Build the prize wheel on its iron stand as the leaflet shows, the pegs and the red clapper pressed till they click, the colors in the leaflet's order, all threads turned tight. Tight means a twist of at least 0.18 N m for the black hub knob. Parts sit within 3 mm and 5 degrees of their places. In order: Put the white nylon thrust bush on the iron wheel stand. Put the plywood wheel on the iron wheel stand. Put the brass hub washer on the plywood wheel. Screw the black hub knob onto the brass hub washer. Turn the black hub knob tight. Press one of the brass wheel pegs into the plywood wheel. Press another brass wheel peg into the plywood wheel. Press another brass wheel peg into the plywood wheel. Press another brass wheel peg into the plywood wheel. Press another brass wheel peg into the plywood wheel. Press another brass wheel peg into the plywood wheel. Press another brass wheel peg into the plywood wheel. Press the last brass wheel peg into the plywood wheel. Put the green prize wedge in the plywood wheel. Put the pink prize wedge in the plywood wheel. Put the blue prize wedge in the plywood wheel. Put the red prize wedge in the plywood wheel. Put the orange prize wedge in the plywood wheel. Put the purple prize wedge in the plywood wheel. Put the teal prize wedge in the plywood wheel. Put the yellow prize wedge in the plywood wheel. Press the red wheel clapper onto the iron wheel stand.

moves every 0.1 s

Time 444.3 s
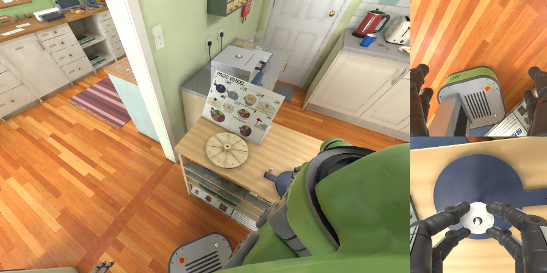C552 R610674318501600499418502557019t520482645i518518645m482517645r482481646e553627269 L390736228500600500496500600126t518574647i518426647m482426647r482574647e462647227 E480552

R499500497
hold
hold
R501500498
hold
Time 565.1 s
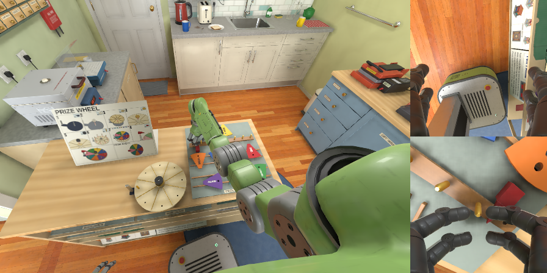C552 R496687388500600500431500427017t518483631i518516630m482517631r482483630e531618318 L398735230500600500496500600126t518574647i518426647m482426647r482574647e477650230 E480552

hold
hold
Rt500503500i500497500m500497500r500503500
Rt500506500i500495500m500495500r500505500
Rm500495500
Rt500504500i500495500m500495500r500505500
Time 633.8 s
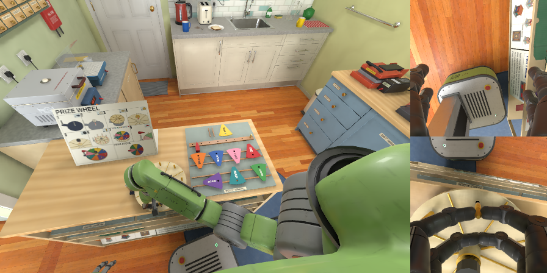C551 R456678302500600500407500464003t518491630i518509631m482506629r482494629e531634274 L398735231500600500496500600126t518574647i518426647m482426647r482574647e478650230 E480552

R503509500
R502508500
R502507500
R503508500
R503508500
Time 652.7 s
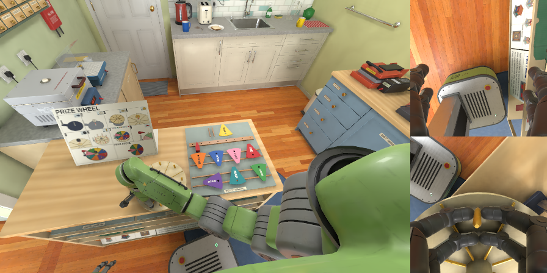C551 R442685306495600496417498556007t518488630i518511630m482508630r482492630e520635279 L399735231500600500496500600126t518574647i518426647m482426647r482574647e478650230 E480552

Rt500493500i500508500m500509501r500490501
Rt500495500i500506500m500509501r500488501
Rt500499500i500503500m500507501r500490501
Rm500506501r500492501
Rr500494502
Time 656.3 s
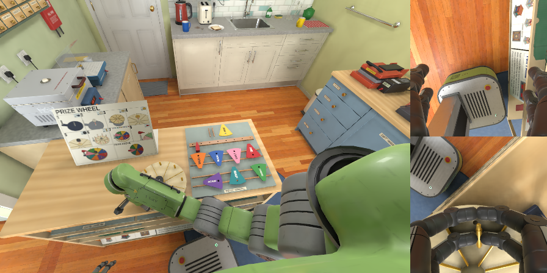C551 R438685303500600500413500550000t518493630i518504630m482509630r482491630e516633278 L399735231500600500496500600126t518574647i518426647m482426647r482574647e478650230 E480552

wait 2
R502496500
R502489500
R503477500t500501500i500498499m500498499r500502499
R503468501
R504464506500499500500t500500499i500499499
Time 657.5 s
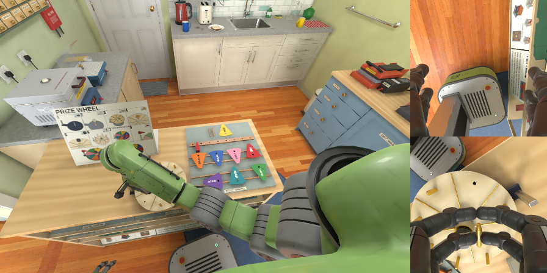C551 R441666312500600500406500534000t518491630i518505630m482509630r482491630e514624283 L399735231500600500496500600126t518574647i518426647m482426647r482574647e478650230 E480552

R510499528501458500500
R510499527501452500500
R510500527500449500500t500502500i500497499e485480512 Le480504502
R510500528500449500500e484480513
R510500528500448500500t500502499e485481513 Le480503502
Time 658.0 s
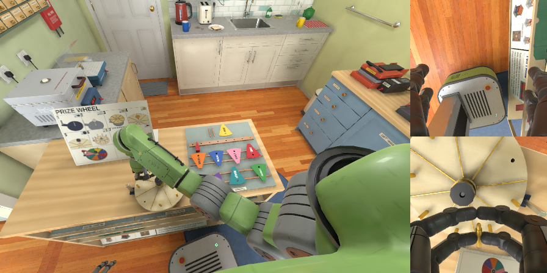C551 R445665328500600499415499448000t518492630i518505630m482509630r482491630e515618289 L399735231500600500496500600126t518574647i518426647m482426647r482574647e478650230 E480552

R510501527501448500500e485482513 Le482504502
R511501527501448500500
R511500527500448500500
R510500528500448500500
R510501528501448500500t500501499i500498498
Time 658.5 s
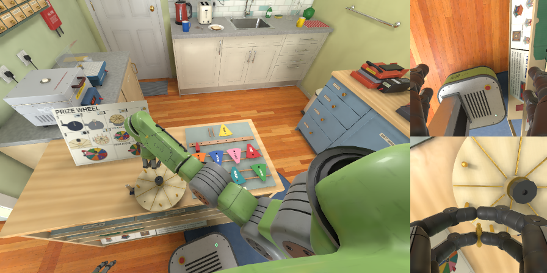C551 R449665341500600499483499401000t518492630i518505630m482509630r482491630e514611296 L399735231500600500496500600126t518574647i518426647m482426647r482574647e478650230 E480552

R510501527501448501500
R510500527500449501500
R511500527500449500500i500498499
R510500527501448500500e484490517 Le480504502
R510501526501448500500e484493516
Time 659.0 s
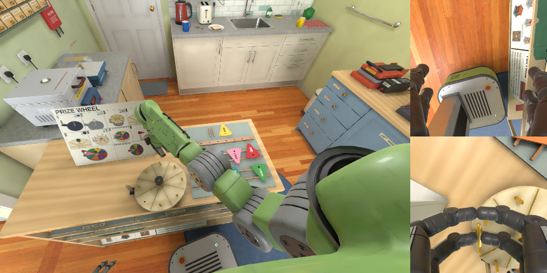C551 R453666356501600499569499428000t518492630i518505630m482509630r482491630e513605305 L399735230500600500496500600126t518574647i518426647m482426647r482574647e478650230 E480552

R510501527501448500500e484494517 Le480504502
R511503526500449501500e485491517
R510506526500450501500e485493517 Le481503502
R509511523500453500500e485494516
R509515521501458500500e485497514 Le481505502
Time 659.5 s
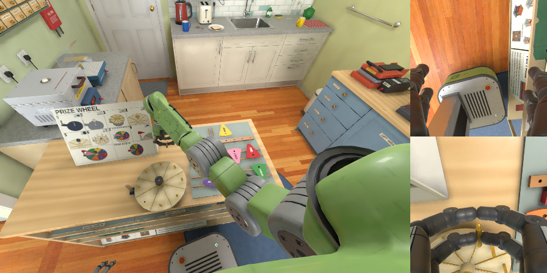C551 R457668371501600499598499519000t518492630i518505630m482509630r482491630e511603314 L399735230500600500496500600126t518574647i518426647m482426647r482574647e478650230 E480552

R508521517501466501500i500497499e486498511
R507523514501475501500e486496510 Le481501502
R506528508500484500500e485498508 Le481501502
R505529505501492501500e486502505
R505529502501497501500i500498499e487507503 Le481506502
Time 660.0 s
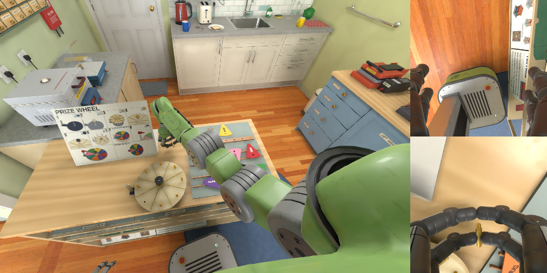C551 R459681378501600499582499557000t518492630i518504630m482509630r482491630e510605320 L399735230500600500496500600126t518574647i518426647m482426647r482574647e478650230 E480552

R504524500e486504501 Le481504502
R503513499e486497500
Re487494499
hold
R503499497500500500500
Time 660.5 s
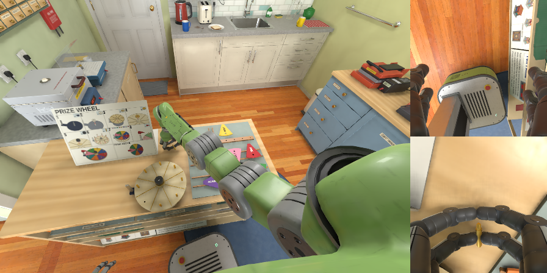C552 R460687379501600500582500557000t518492630i518505630m482509630r482491630e510607321 L399735230500600500496500600126t518574647i518426647m482426647r482574647e478650230 E480552

hold
hold
hold
hold
hold
R504499497
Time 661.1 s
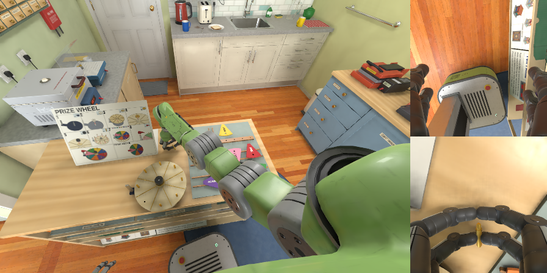C551 R459687379501600500582499557000t518492630i518505630m482509630r482491630e510607321 L399735230500600500496500600126t518574647i518426647m482426647r482574647e478650230 E480552

hold
hold
hold
R503506497
R503512496
R503514496
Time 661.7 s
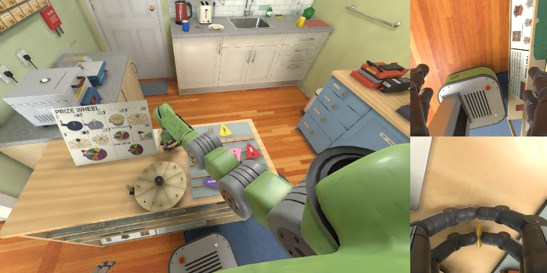C551 R460690379501600500582499557000t518492630i518505630m482509630r482491630e510608321 L399735230500600500496500600126t518574647i518426647m482426647r482574647e478650230 E480552

R503511496
R503508497
R504507497
hold
hold
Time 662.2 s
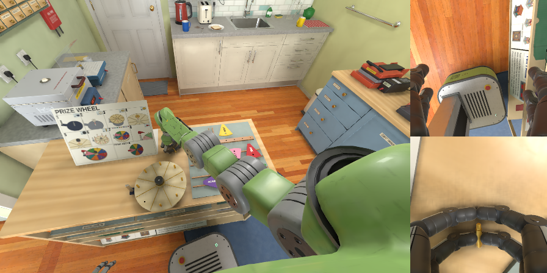C551 R460694378501600500582499557000t518492630i518505630m482509630r482490630e509608322 L399735230500600500496500600126t518574647i518426647m482426647r482574647e478650230 E480552

hold
Rt500501499
Rt500498500i500502500m500500499r500500499
Rt500494500i500509500m500504500r500496500
Rt500491501i500513500m500507501r500493501
Rm500507501r500493501
hold
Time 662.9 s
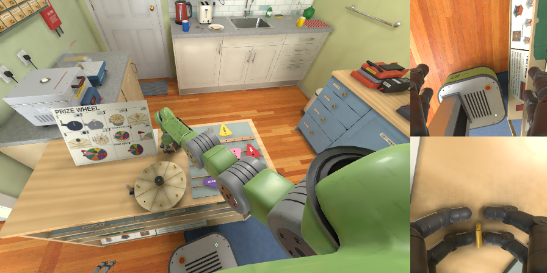C551 R460694378501600500582499557015t518484631i518515630m482515630r482485630e509608322 L399735230500600500496500600126t518574647i518426647m482426647r482574647e478650230 E480552

Rt500499500i500502500
hold
hold
hold
R503490497
R503480498
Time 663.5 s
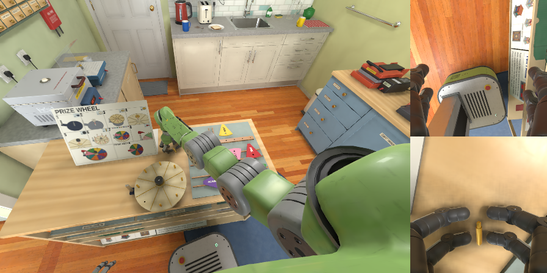C552 R459692379501600500582499557018t518483631i518517630m482517631r482483631e509608321 L399735230500600500496500600126t518574647i518426647m482426647r482574647e478650229 E480552

R503469498501500501500
R503465497504500503500
R503470497510501507500e507521473
R504478496515501510500e513535465
R505483496518501512500 Le480501502
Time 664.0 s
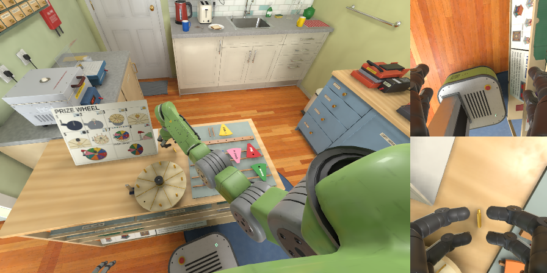C551 R460676378489598517582499557018t518483631i518517630m482517631r482483631e517618310 L399734230500600500496500600126t518574647i518426647m482426647r482574647e478650230 E480552

R504482497523500516500
R504479496530500521500e529542447 Le480502502
R506483494536501524500
R507490492538501526500
R507504491533500523500
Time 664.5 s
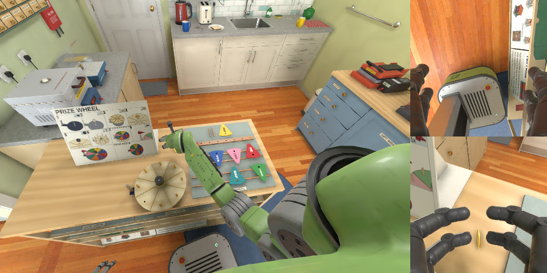C551 R460668378461569561584498555018t518483631i518517630m482517631r482483631e538640282 L399735231500600500496500600126t518574647i518426647m482426647r482574647e478650230 E480552

R505521494522500516500
R503531498512500510500
R502529500
R502521500
R502510500
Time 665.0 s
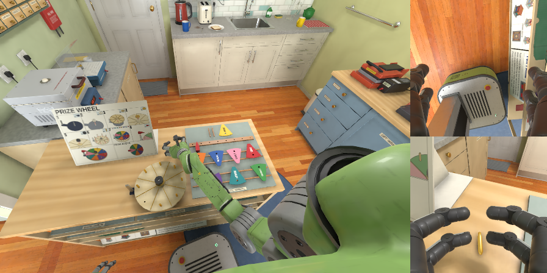C551 R461678376452548574584500554018t518483631i518517630m482517631r482483631e545646272 L398735230500600500496500600126t518574647i518426647m482426647r482574647e477650230 E480552

hold
hold
hold
hold
hold
R503502502
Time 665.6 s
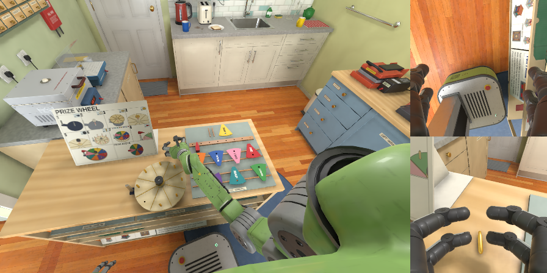C551 R461678376452547574584500554018t518483631i518517630m482517631r482483631e545646272 L398735231500600500496500600126t518574647i518426647m482426647r482574647e477650230 E480552

R503502502
hold
hold
R502509501500498500500
R502518502500497500500
R503522502500497500500
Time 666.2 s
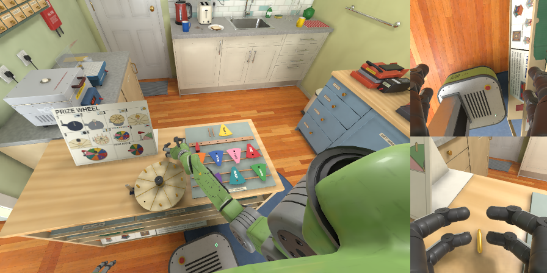C551 R461681377451547573583500556018t518483631i518517630m482517631r482483631e545647273 L398735231500600500496500600126t518574647i518426647m482426647r482574647e477650230 E480552

R503521502501498499500
R503519502
R503514501
R503511501
R503510500
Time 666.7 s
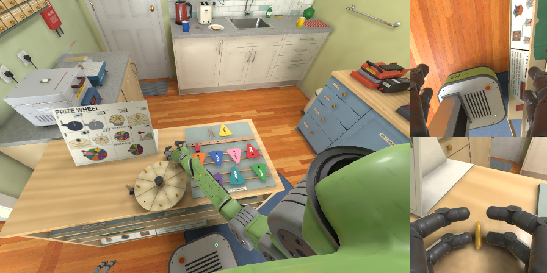C551 R461689377450547573582499557018t518483631i518517630m482517631r482483630e544647274 L398735231500600500496500600126t518574647i518426647m482426647r482574647e477650230 E480552

R504510500r500500501
Rt500506500i500495500m500495500r500504501
Rm500495500
hold
Rt500503500i500495500m500495500r500504501
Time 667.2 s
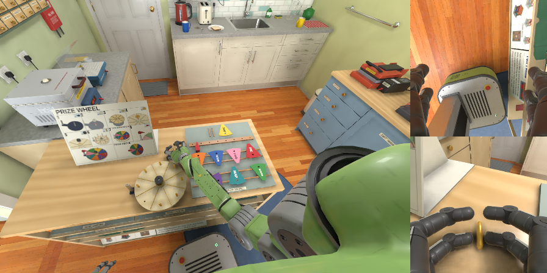C551 R460689378450546573582499557009t518488630i518513630m482515630r482485630e544647275 L398735231500600501496499600126t518574647i518426647m482426647r482574647e477650231 E480552

Rt500503500i500495500m500495500r500504501
Rr500504501
Rt500503500i500495500m500495500r500504501
Rt500503500i500495500m500495500r500505500
Rt500504500m500495500
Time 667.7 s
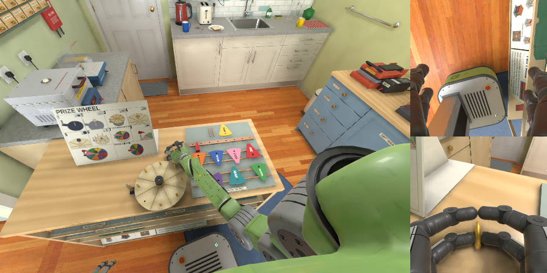C551 R460689378449546573582499557000t518492631i518507631m482509630r482487630e544647275 L398735231500600501496499600126t518574647i518426647m482426647r482574647e477650231 E480552

Rt500504500m500498500r500505500
Rt500500499i500498498m500498499r500502499
Rt500500498i500497497m500498498r500503498
Rr500503499
Rr500503499
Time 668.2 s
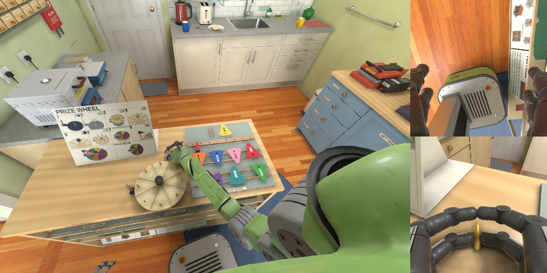C551 R460689378449546573582499557000t518492630i518505630m482508630r482487629e544647275 L398735231500600501496499600126t518574647i518426647m482426647r482574647e477650230 E480552

hold
Ri500498499
hold
hold
R506507501
R505504501
R505503501
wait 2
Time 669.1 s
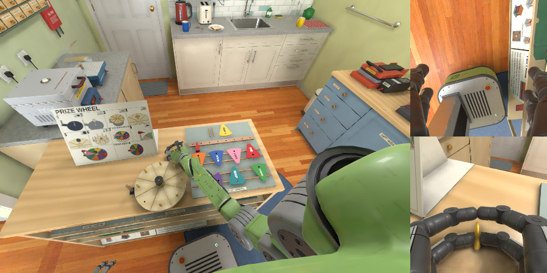C551 R460689377450547573582499557000t518492630i518505630m482508629r482487630e544647274 L398735231500600500496500600126t518574647i518426647m482426647r482574647e477650230 E480552

hold
hold
R504498501
R504491500499499500500
R504477501
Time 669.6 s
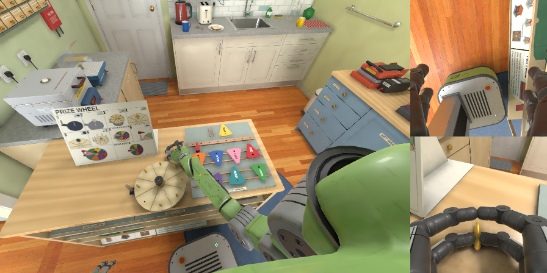C551 R461688377450547572582499557000t518492630i518505630m482508630r482488630e544647274 L398735231500600500496500600126t518574647i518426647m482426647r482574647e477650230 E480552

R505467501
R506465501496501504500
R509471501493504507500
R511475501486509513500
R513477501480515519500
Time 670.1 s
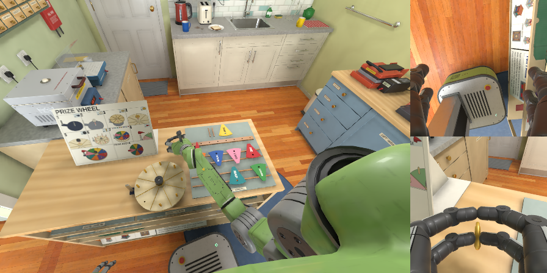C551 R464672378451549572585510552000t518492630i518505630m482508630r482488630e546645273 L398735231500600500496500600126t518574647i518426647m482426647r482574647e477650230 E480552

R516479501475521524500
R520482502472526527500
R525485504471529527500
R528490505471532526500
R529493505471534526500
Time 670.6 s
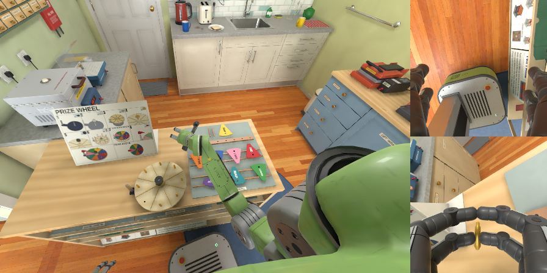C551 R474662379457561566577563492000t518492630i518505630m482508630r482488630e546643275 L398735231500600500496500600126t518574647i518426647m482426647r482574647e477650230 E480552

R529495505473535525500
R530497505474536525500
R530499505475537524500
R530501505476538523500
R530501505477539522500
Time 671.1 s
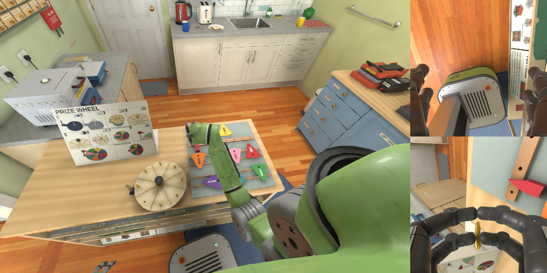C551 R489660380467573559517567427000t518492630i518505630m482508630r482488630e545641279 L398735231500600500496500600126t518574647i518426647m482426647r482574647e477650230 E480552

R530502505479541522500
R529503505480542521500
R528506504481543520500
R527509504482543519500
R525515504484543518500
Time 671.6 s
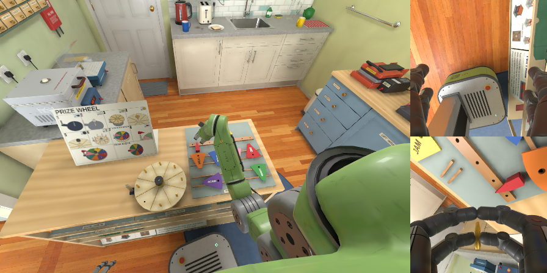C551 R503663382479583552437529428000t518492630i518505630m482508630r482488630e545640284 L398735231500600500496500600126t518574647i518426647m482426647r482574647e477650230 E480552

R522519504486541517500
R518523502489535514500
R514526502492527510500
R511530501495517506500
R508531501498509503500
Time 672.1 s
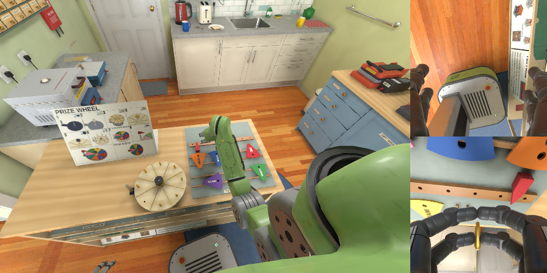C551 R512674383488588546404501471000t518492630i518505630m482508630r482488630e546642286 L398735230500600500496500600126t518574647i518426647m482426647r482574647e477650230 E480552

R505530500499504501500
R503525500
R502514500
hold
R501501500
hold
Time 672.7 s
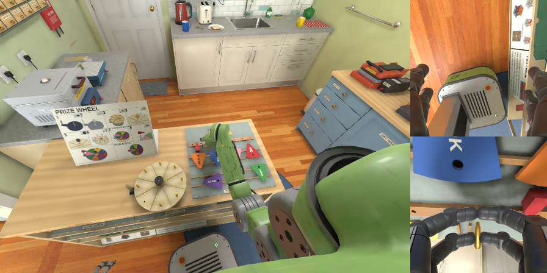C551 R513684383489588545403500475000t518492630i518505630m482508630r482488630e546644284 L398735230500600500496500600126t518574647i518426647m482426647r482574647e477650230 E480552

hold
hold
R502505500
R502508500
R502509500
R501508500
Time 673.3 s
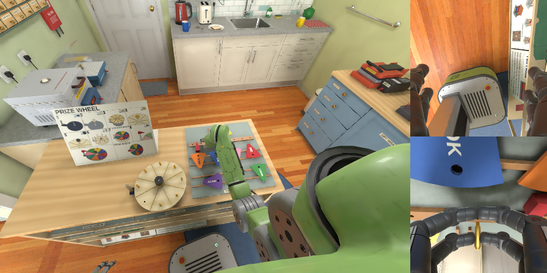C551 R513687383489588545403500475000t518492630i518505630m482508630r482488630e546644284 L398735230500600500496500600126t518574647i518426647m482426647r482574647e477650230 E480552

hold
hold
hold
hold
R502503500
R502504500
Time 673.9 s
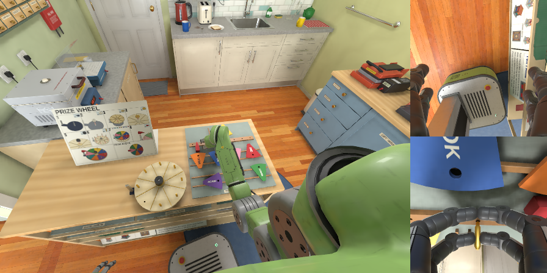C551 R513688383489588545403500475000t518492630i518505630m482508630r482488630e546644283 L398735230500600500496500600126t518574647i518426647m482426647r482574647e477650230 E480552

R501505500
R501504500
R501505500
R502504500
R502503500
